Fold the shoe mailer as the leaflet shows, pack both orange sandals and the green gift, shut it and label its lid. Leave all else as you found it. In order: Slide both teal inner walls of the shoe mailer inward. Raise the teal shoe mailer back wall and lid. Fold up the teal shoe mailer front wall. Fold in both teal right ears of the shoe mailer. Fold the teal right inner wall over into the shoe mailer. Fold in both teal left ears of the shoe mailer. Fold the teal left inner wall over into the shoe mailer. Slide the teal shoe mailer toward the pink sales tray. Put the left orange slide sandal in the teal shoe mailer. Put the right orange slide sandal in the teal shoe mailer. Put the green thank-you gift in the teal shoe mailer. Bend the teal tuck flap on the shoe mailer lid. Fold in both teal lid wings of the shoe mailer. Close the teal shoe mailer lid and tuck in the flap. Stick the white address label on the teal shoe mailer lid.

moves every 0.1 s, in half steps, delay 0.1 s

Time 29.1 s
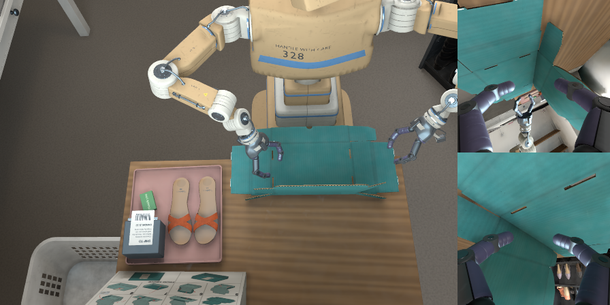C565 R505836390546582465559501580055t500463637i500535637e424767437 L594819393438570465507461408051t500535639i500468637e674765458

R562514492504496507500 L389530600525498465500e389424382
R556524491504498507500 L375532583525498467500t500502499e341424368
R549532492504498507500 L365534564525498467500i500499500e299432381
R539542491504496507500 L354536549525498467500e272454407
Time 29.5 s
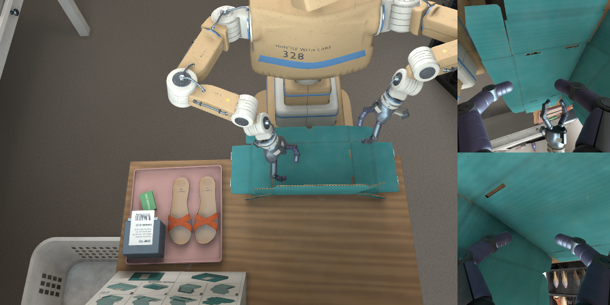C565 R517838388543585470557500582058t500462637i500537637e439766428 L576826412456586476502474403057t500537637i500464637e653750437

R526546494504496507500 L369542546515496473500e289484444
R511538498 L420556559493494488500e345506476
R505528503 L463572565473492500500e371524489
R501520504 L483586551464490505500
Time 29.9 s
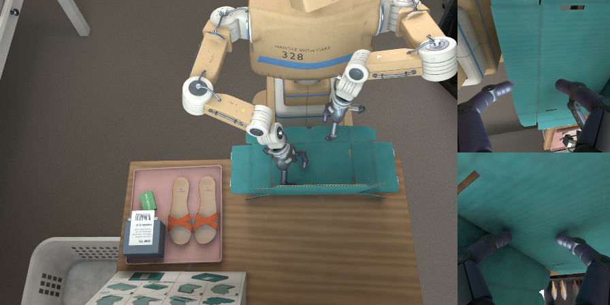C565 R524848386539588475555500583058t500462637i500537637e449770424 L549835423476596486501486401058t500537637i500463637e610744424

R499524504 L487580518468492506500
Rt500501502 L492544465483498504500
R499524504 L498506440
Ri500500503 L504476460
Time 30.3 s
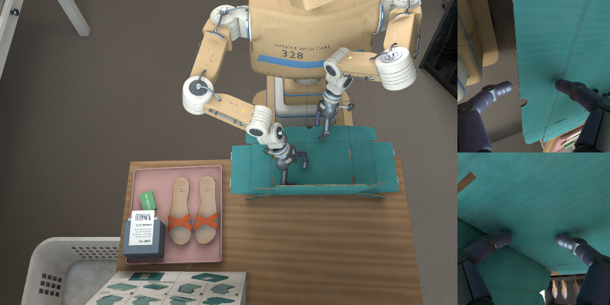C565 R524849386540588473556501583058t500462635i500537635e449771424 L544851429475590464506465407058t500537637i500463637e590754423

Rt500500503 L501458486
Rt500500504 L500448490504500501500
Ri500499504 L498446481510502500500
L499450469515504499500i500504499
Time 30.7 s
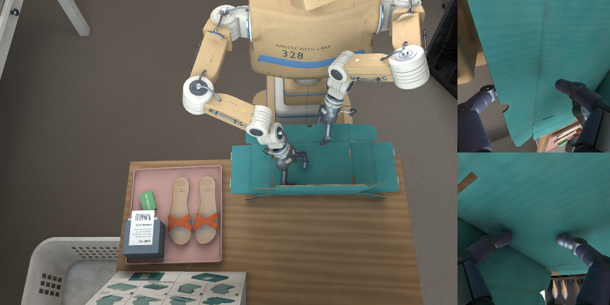C565 R524849386539588473556501583058t500463635i500538635e449771424 L544846421475590464506464407061t500537637i500460638e598750423

Ri500499504 L498456456516504500500i500507498e557480504
L498464448516504502500i500509497
L497476446512502503500i500512497
Rt500501502 L497488444i500514496
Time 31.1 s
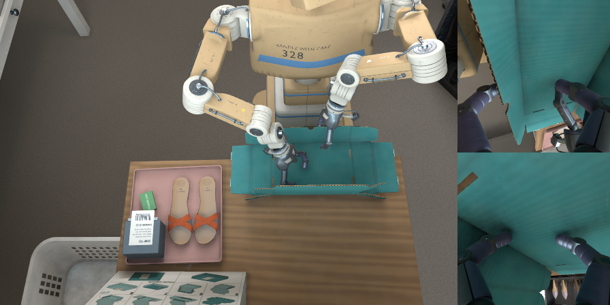C565 R524849386539588473556501583058t500463636i500537637e449771424 L544838415475593473504473404066t500537637i500455639e608746423

L499498444500500500500i500515496
L498510448496498501500i500516496
L500514459494498501500i500516497
L502508474494498501500
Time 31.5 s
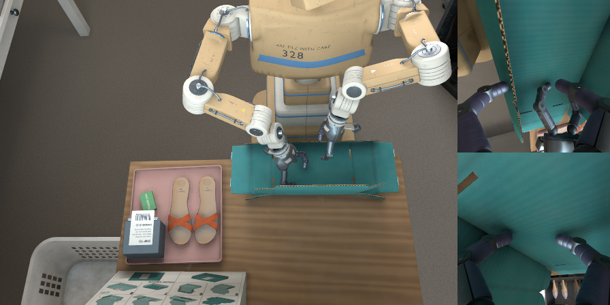C565 R524849386539588473556501583057t500463636i500537637e449771424 L544837404474594476503476403063t500537637i500458637e610749422

Rt500501501 Li500513498
Li500512499
Li500512499
Ri500500504 L503502497502500500500t500505507i500508510
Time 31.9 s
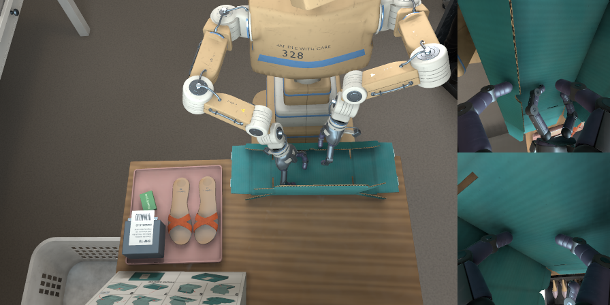C565 R524849386540588473556500583057t500463636i500537637e449771424 L543838400474593474504474403058t500538637i500463636e610750422

L504504501508502500500t500518509i500489514
L505506505515504499500t500525508i500477513
L506510508516504500500t500520503i500471507
Rt500502502 L506506510516504500500t500511500i500479500
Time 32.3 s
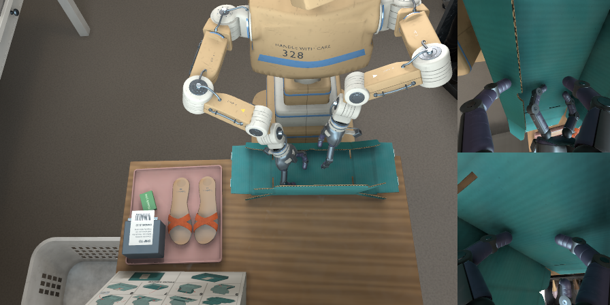C565 R524849386540588473556500583057t500463636i500537637e449771424 L544838401474594479503479402075t500550645i500459646e611750422

L510502511516504500500i500489499
L512500509517506498500i500495499
Rt500502501 L512498509517506498500t500501500i500499499
L510500509516504500500i500502499
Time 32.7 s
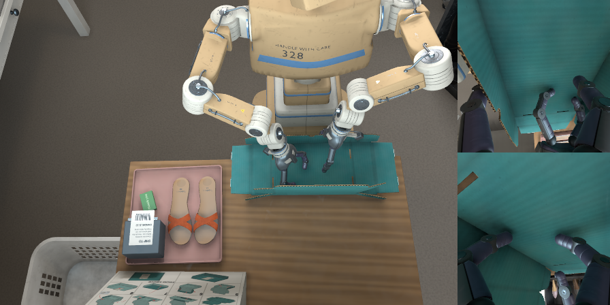C565 R524849386540588473556500583057t500463636i500537637e449771424 L545839403474596494499493400120t500566646i500429648e613752421

Rt500503501 L513502507518504500500i500503499
L513504505518506500500i500503499
L509506504518506500500i500503499
L507508504519504498500i500503499
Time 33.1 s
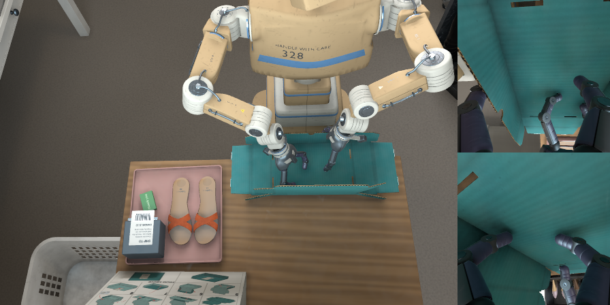C565 R524849386540588474556500583057t500463636i500537637e449771424 L547840405474597505496504400119t500566646i500431647e613753421

L506510501519504498500
Ri500501503 L502514500515504499500i500502500
L501522502508502500500i500502500
L501522504i500503501
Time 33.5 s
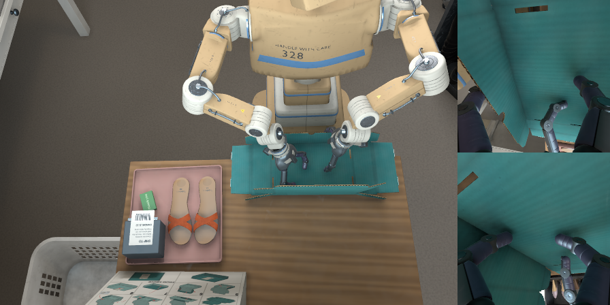C565 R524849386540588474556500583057t500463636i500537637e449771424 L549842406475595520492519402117t500566646i500433645e610756420

L503516505i500504501
Li500504502
Li500504502
Lt500500501i500505502
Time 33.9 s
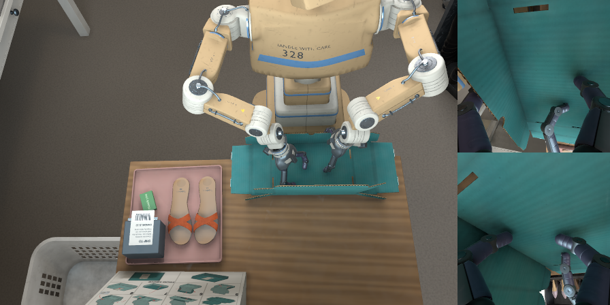C565 R524849386540588473556500583057t500463636i500537637e449771424 L548844406475595519492518402117t500566645i500433645e611757420

hold
Lt500500501i500505502
hold
R489498510500494502500
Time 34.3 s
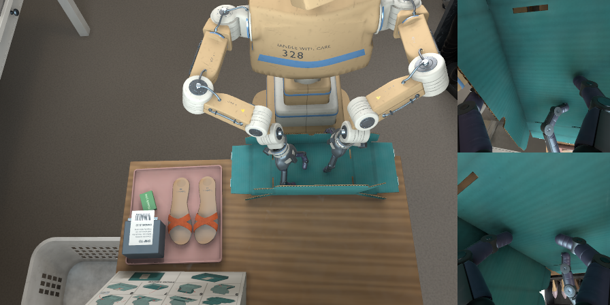C565 R524849386540588473556500583057t500463636i500537637e449771424 L548844406475595519492517402115t500566646i500434646e611757420

R476456515496486501500t500504501
R450422510492482500500t500501500
R425414504490480500500t500498500i500499499e422446541 Lt500502500
R406434496490478500500t500496500i500499498 Lt500503500
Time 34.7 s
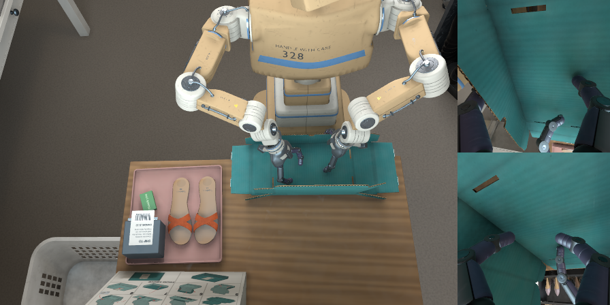C565 R521843387541587474550502586055t500466637i500538640e442766427 L548844405475595518492517402112t500564646i500435647e611757420

R395452484492478500500i500499498 Li500502500
R389474473492478500500 Li500501500
R392492463492478500500i500500499 Lt500503500
R398510452492480500500 Li500499500
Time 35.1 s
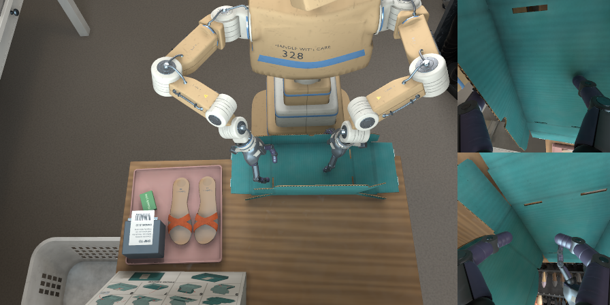C565 R498831384546585475535509593058t500463637i500537638e425761437 L548844406475595518492517402112t500565646i500437647e611757420

R413530442492480500500
R439550429492480500500 Lt500503499
R474564422489480502500
R512556449491486502500 Lt500504499
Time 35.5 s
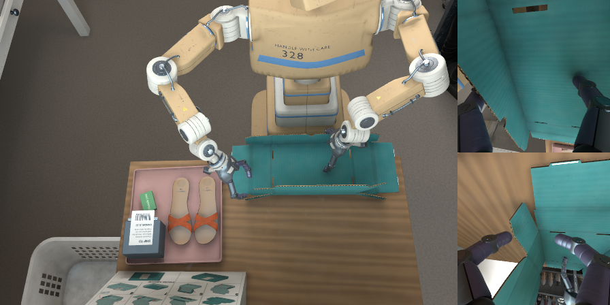C565 R479837372550584478520514597058t500462637i500537637e423765438 L548844406475595518492517402114t500565647i500435647e611757420

R548532497
R551506545499498504500 Li500501500
R529490575504496509500e477478519
R518482587506496516500
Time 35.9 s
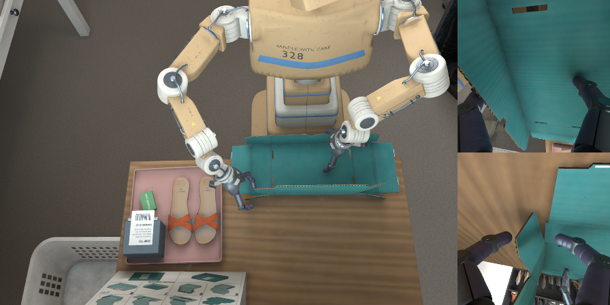C565 R485845369550584479513517598058t500462637i500537637e428770434 L548844406475595518492517402114t500565646i500435647e611757420

R523482590507498522500 Lt500504499
R543480578506498524500
R565480563506498526500 Lt500505499
R579484538504498526500t500502500 L503512503
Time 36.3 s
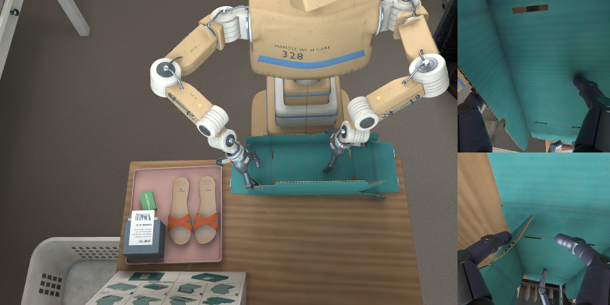C565 R489842385541590482510515598059t500461637i500537637e426763436 L548844406475595518492517402115t500566646i500435646e611757420

R583490512504498524500
R579494490505498522500t500502499 Lt500505500
R568498475503498519500
R550502471502500515500 Li500500501
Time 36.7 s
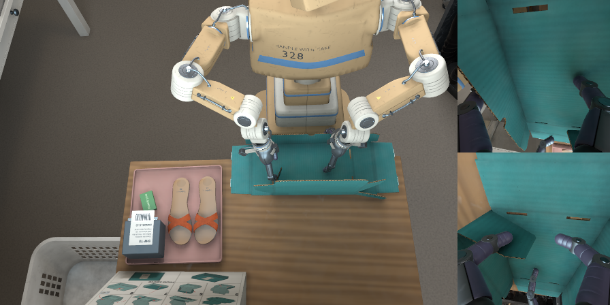C565 R506840390522596486506513599057t500463637i500537637e446757427 L548844406475595518492517402115t500566646i500435646e611757420

R535504474502500511500
R496496501t500499500
R449484539495500497500 Li500501500
R407480545e387482534 Lt500497500i500505501
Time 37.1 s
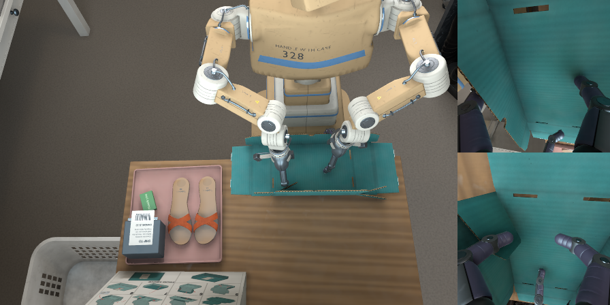C565 R513840386515598488505511599056t500464636i500537637e459756424 L549844406475595518492517402118t500567646i500433647e611757420

R383482525t500499501 Lt500492501i500512502
R395468517 Lt500486502i500518503
R426440533 Lt500488503i500514503
R459432560 Lt500491502i500507501
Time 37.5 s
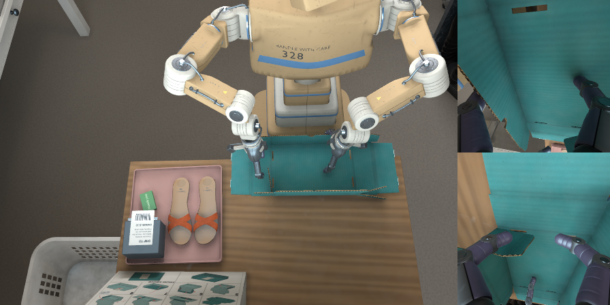C565 R493837392517597485505514599058t500463637i500537637e437752433 L548844405475595518492517402111t500566646i500439648e611757420

R477446585 Lt500493501i500500499
R490478599 Lt500494501i500497499
R498512598e474500522 Li500497499
R504550575e487518501 Lt500493501
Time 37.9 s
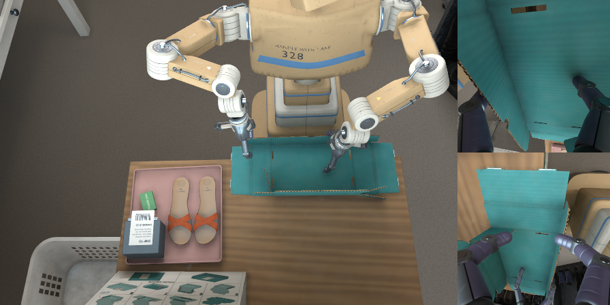C565 R484825408517597485505515599058t500462637i500537637e426747442 L548844405475595518492517402103t500565646i500445648e611757420

R507580537 Li500499499
R507570489 Lt500493501i500499499
R501536445 Lt500494501
R510510418 Li500499500
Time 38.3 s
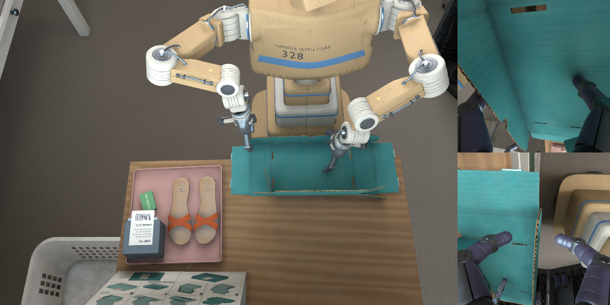C565 R485839416516598486505514599058t500462637i500537637e425754440 L548844405475595518492517402106t500564645i500442647e611757420

R526498410
R549496417 L504510509508502500500
R569496437
R583496463e581496462
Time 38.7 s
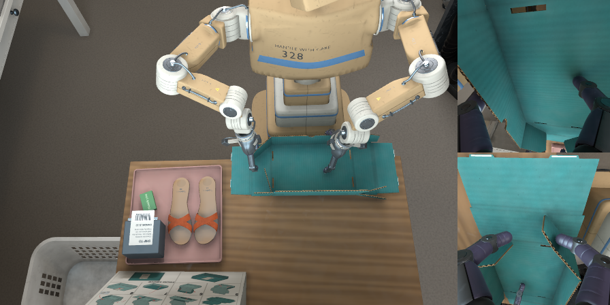C565 R490840398517598487505513599059t500462637i500538637e434756433 L548844405475595518492516402108t500565645i500441647e611757420

R592498487i500498500e582494469
R582496510
R572496526
R546498530
